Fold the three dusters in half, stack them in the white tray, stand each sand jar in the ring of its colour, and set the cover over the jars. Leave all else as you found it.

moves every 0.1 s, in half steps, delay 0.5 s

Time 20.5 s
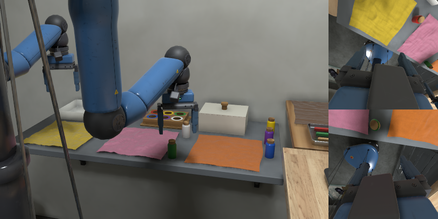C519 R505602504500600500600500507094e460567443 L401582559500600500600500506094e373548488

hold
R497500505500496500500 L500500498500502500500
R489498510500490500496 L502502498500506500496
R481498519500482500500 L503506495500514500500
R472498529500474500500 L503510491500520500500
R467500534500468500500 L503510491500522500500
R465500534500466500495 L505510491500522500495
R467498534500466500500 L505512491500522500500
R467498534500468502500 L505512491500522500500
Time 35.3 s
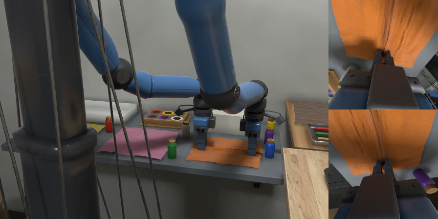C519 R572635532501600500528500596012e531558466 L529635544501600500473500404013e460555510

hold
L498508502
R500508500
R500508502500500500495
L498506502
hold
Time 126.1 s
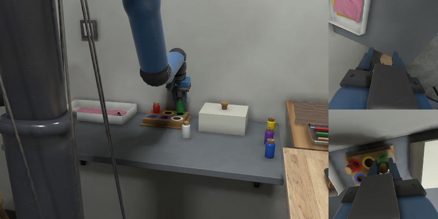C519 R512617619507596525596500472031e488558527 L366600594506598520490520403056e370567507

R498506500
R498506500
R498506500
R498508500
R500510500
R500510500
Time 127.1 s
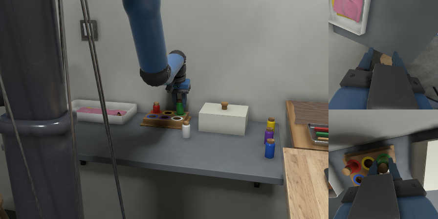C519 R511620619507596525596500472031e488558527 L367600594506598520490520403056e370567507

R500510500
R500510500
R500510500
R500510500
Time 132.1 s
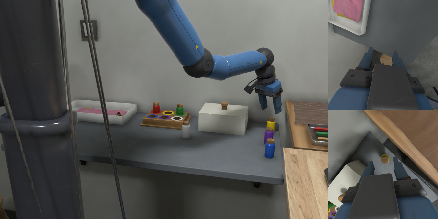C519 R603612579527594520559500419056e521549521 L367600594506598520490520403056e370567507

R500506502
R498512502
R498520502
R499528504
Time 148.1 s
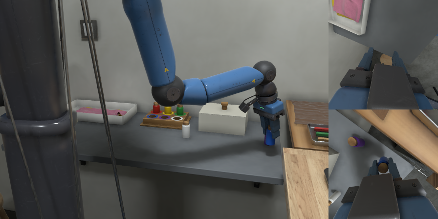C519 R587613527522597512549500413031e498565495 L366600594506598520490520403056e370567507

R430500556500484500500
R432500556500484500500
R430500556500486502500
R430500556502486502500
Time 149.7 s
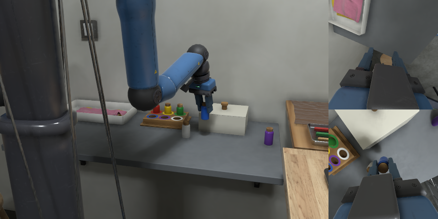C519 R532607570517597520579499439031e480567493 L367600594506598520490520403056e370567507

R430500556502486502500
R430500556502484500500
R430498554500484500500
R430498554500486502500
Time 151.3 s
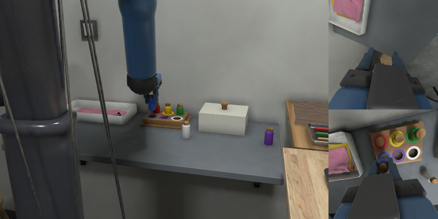C519 R480612612507597524596500473031e477562518 L366600594506598520490520403056e370567507

hold
hold
hold
R502502500500500502500
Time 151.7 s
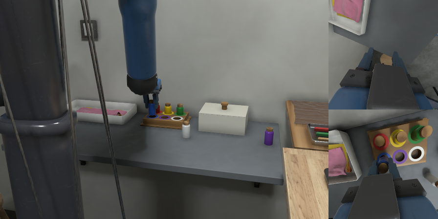C519 R480617612507597525596500473031e477562517 L366600594506598520490520403056e370567507

R502506502
R502508500
R500508500
R500510498
R500510500
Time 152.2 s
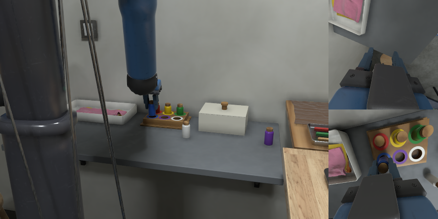C519 R480618612507597525596500473031e477562517 L367600594506598520490520403056e370567507

R500510500
R500510500
R500510498
R500510498
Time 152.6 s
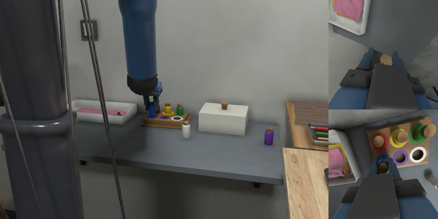C519 R481620612507597525596500473031e478562517 L367600594506598520490520403056e370567507

R500510500
R500510500
R500510500
R500508498
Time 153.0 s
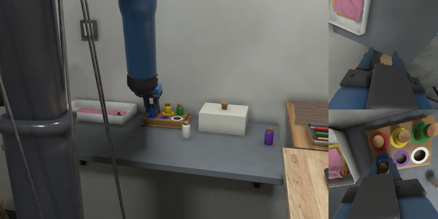C519 R481622612507597525596500473031e478562517 L366600594506598520490520403056e370567507

R500500500
hold
hold
hold
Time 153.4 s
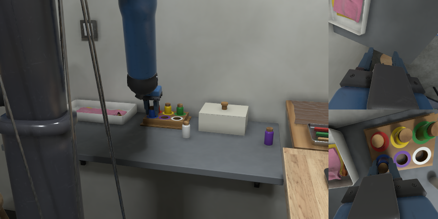C519 R481624612507597525596500473031e478562518 L366600594506598520490520403056e370567507

hold
hold
R500500498500500500511
hold
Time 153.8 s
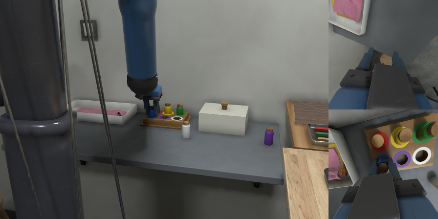C519 R480625612507597525596500473031e478562518 L366600594506598520490520403056e370567507

hold
hold
hold
hold
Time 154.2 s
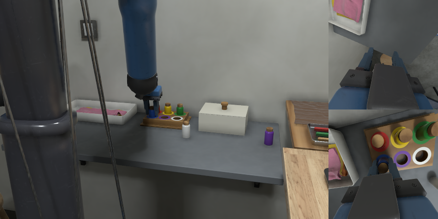C519 R480624612507597525596500473031e478562518 L366600594506598520490520403056e370567507

R500490500
R500480502
R500470500
R500460500
R502456500
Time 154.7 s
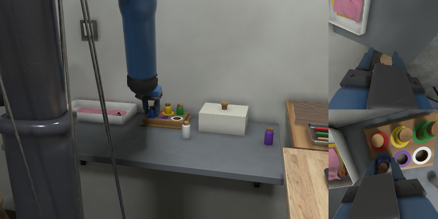C519 R480625612507597525596500473042e478562517 L366600594506598520490520403056e370567507

R506456499500500500503
R526464484500504500500
R549476468500510500505
R570486456500514500500
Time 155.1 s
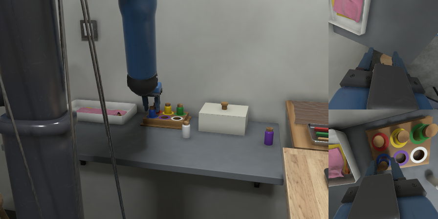C519 R480620612507597525596500473042e478562517 L366600594506598520490520403056e370567507

R581490448500516500503
R584494446498516498500
R585496447498516498500
R585496447500516500500
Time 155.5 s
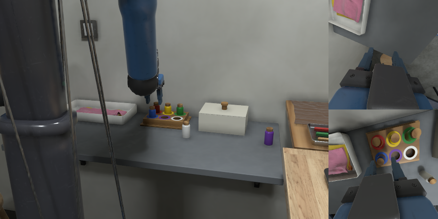C519 R484611610507597525596501471047e478563516 L366600594506598520490520403056e370567507

R584494446500516500505
R584494446500516498500
R583494448500516498500
R585496449500516498500
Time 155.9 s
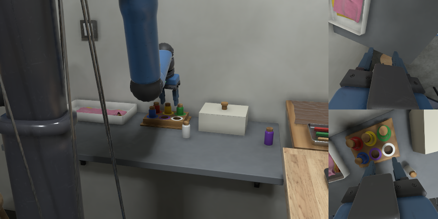C519 R502609599510597524592500460050e481565508 L367600594506598520490520403056e370567507

R587498451500516498500
R588502455498516498500
R590504459498516500500
R593504460500516500500
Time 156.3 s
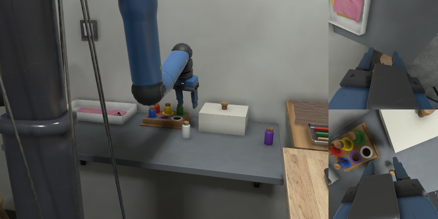C519 R521608587513597522586500449055e483566502 L366600594506598520490520403056e370567507

R593504460500516498500
R591504461500516498500
R591504461500516498500
R588504459500516500500
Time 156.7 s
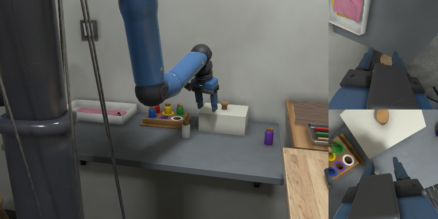C519 R540608577515597520579500439055e485566500 L366600594506598520490520403056e370567507

R590502459500516500500
R591502461500516498500
R591504461500516498500
R587506461500514498500
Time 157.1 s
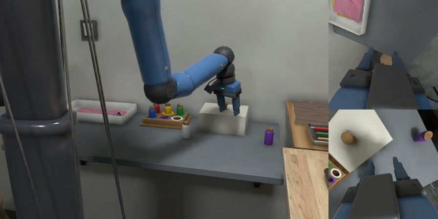C519 R560609568518597519571500430055e491565502 L367600594506598520490520403056e370567507

R575510465500514500500
R545514480
R515514493
R500510500
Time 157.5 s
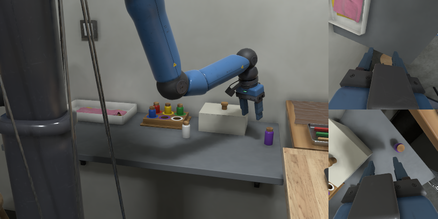C519 R580610559520597516562500422055e501562505 L366600594506598520490520403056e370567507

hold
hold
hold
R500506500
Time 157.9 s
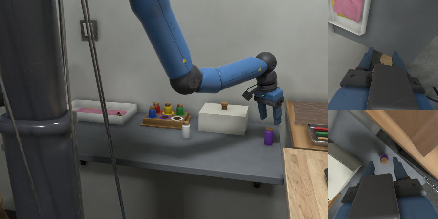C519 R594613553521597515556501417055e511559507 L367600594506598520490520403056e370567507

R500512498
R500522498
R500528500498500498500
R502530500
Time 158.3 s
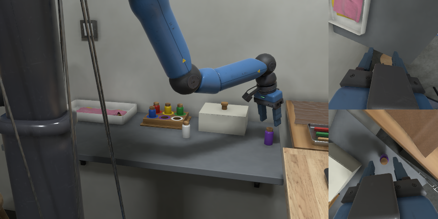C519 R593614553521597515556500417055e511559507 L366600594506598520490520403056e370567507

R502530500
R500532500
R500530500
R500522500
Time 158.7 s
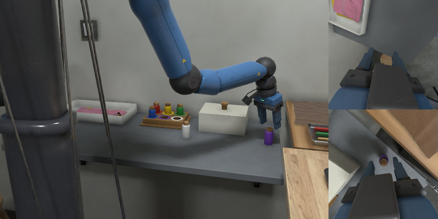C519 R593617553521597515556500417055e511559506 L367600594506598520490520403056e370567507

R500514498
R500508500
hold
R500498500
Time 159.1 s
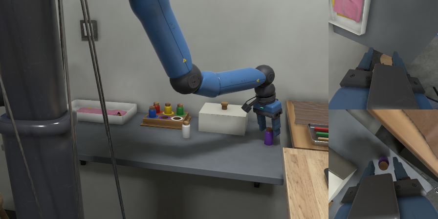C519 R593625553522597514556499417055e511559507 L367600594506598520490520403056e370567507

hold
R500500500500500500466
R500500500
hold
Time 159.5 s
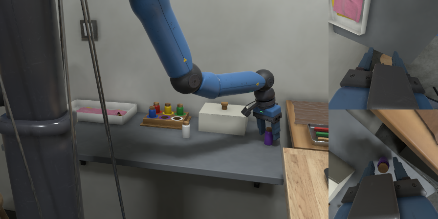C519 R594628553522597514556499417055e511559507 L366600594506598520490520403056e370567507

hold
hold
hold
hold
hold
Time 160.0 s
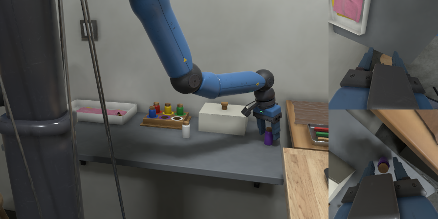C519 R594627553522597514556499417054e511558507 L367600594506598520490520403056e370567507

R500488498
R500476498
R500460500
R500448500502502502500
R500442500
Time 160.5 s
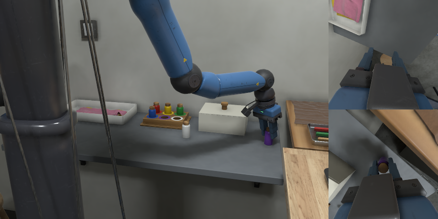C519 R594627553522597514556499417031e511558507 L367600594506598520490520403056e370567507

R500444500
R494446503
R485448507500498502500
R459464519500492502500
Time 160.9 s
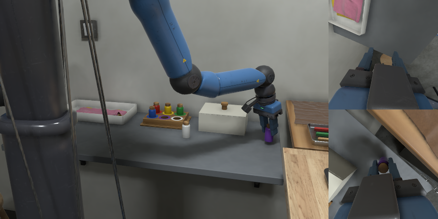C519 R594622553522597514556499417031e511559507 L367600594506598520490520403056e370567507

R432482530500486500500
R417492536500484500500
R415494538500484500500
R417496538500484500500
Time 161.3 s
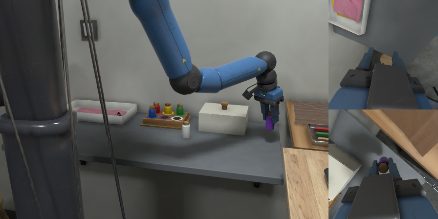C519 R593610553522597515556500417031e511559507 L367600594506598520490520403056e370567507

R419498536500484500500
R419498536500484502500
R417496538500484502500
R417496538500484500500
